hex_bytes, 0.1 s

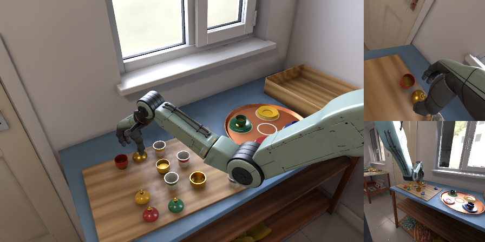R -216 687 762, 1 100 0, -74 1 67, 69, tips 20 12 149, 31 100 150, 8 100 150, -13 48 80. Base. Camera 1543, -3 60 80, 100 4 0

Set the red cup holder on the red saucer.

8B484D8268028097CC64C800800800800800800800800800800800800800800800
